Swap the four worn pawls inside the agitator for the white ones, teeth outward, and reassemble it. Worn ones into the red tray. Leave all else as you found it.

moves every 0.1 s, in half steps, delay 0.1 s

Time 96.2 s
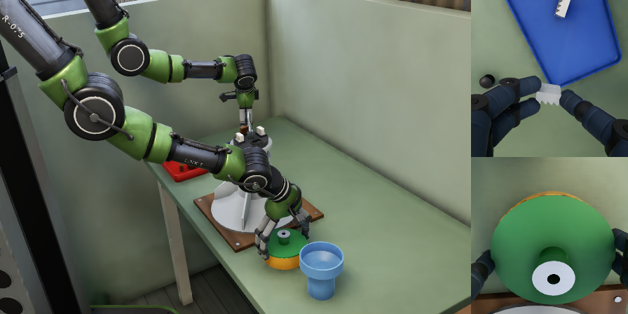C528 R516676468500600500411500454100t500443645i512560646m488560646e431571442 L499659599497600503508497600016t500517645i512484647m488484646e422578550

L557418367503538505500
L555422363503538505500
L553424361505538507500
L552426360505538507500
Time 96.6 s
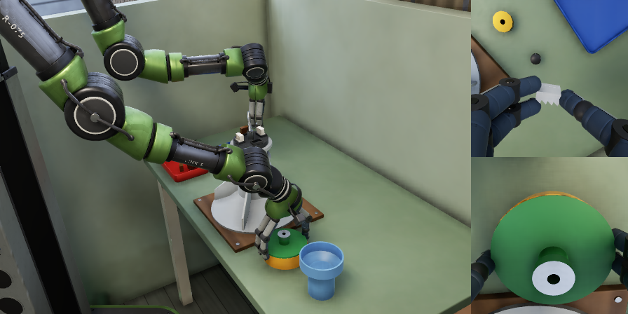C528 R516676468500600500411500454100t500443645i512560646m488560646e431571442 L508646579494600506528496596016t500517645i512484647m488485646e421578545

L549428358506538505500
L546430355506540505500
L541430354506540505500
L537430353506542505500
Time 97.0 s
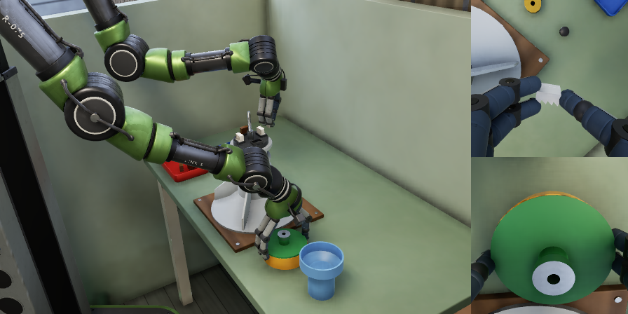C528 R516676468500600500411500454100t500443645i512560646m488560646e431571442 L516635557493599511548493588016t500517645i512484647m488485646e425577540

L529434350508542503500
L521436348508544503500
L502440349509548502500
L480444354509550502500
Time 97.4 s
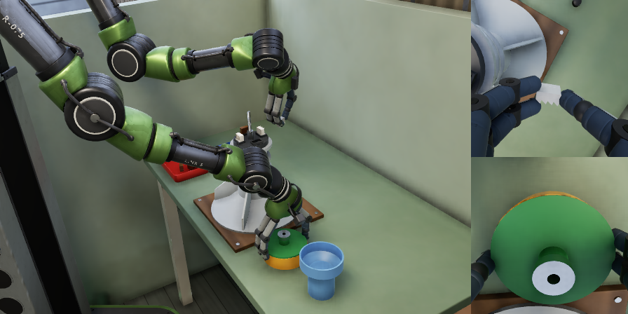C528 R516676468500600500411500454100t500443645i512560646m488560646e431571442 L522625534494598517567491574015t500517645i512484647m488485646e430576533

L448458375509548502500t500496499i500505498m500501500
L415474407509542502500
L401492445506534502500
L406506477504524501500
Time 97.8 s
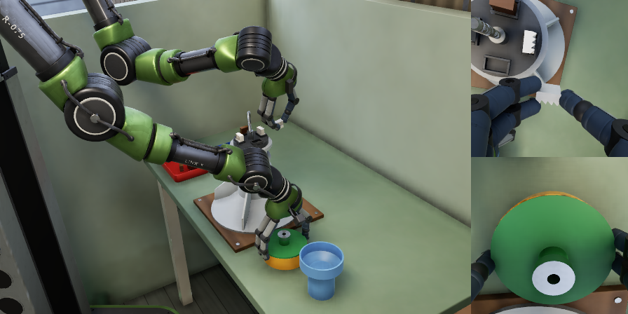C528 R516676467500600500411500454100t500443645i512560646m488560646e431571442 L517617513498597524583488554015t500517645i512484646m488485646e426576528

L431516497
L459526503
L482524504
L494518501
